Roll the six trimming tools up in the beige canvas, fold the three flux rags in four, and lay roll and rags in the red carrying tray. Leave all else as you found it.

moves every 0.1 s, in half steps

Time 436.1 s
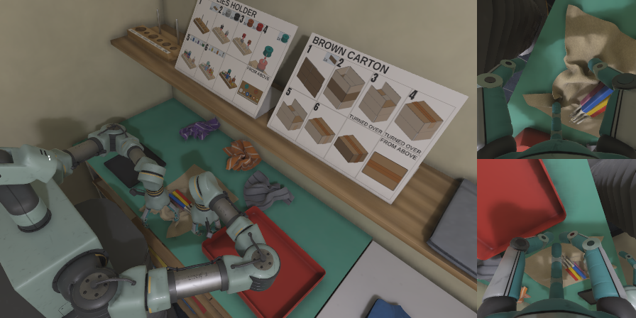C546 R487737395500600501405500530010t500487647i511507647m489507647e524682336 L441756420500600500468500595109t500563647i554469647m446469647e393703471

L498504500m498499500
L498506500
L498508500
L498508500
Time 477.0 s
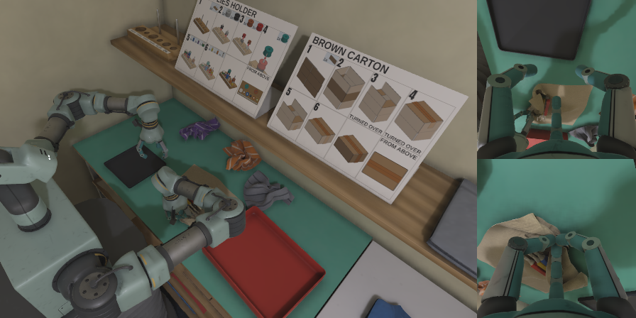C546 R460758422513599508410508543000t500490642i508503642m494503641e505685373 L428732482500600500507500600069t500542647i537479647m463479646e358677482

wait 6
R500496498
R500492498
R502486498
R502482498
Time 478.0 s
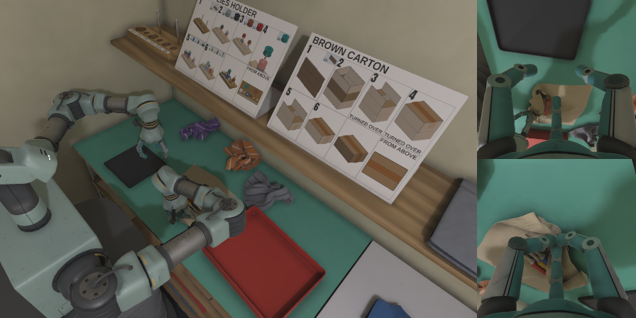C546 R461757422513599508410508543000t500490642i508503642m494503641e505684373 L428732482500600500507500600069t500542647i537479647m463479646e358677482

R504478499
R504476499
R504476499m528484474
R504478499
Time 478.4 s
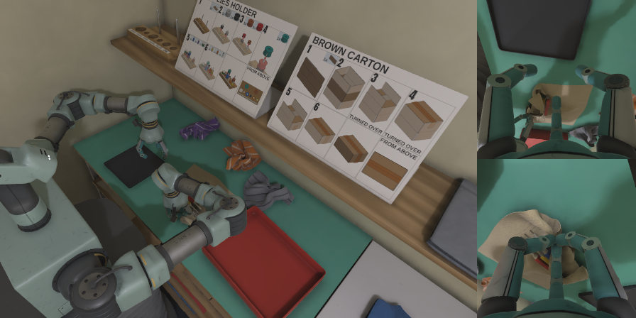C546 R461754423513599508410508543000t500490642i507502642m494503641e506682372 L428732482500600500507500600069t500542647i537479647m463479646e358677482

R504478499
R506478499
R506478499
R508478500i470485473
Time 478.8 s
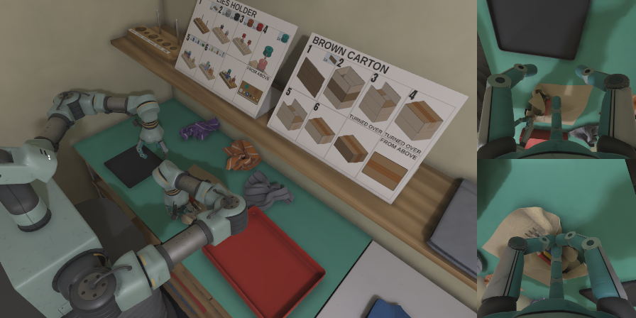C546 R462751423513599508410508543000t500490642i507502642m494504641e506680372 L428732482500600500507500600069t500542647i537479647m463479646e358677482

R508480500
R511480498
R509482498t500523484
R506486499
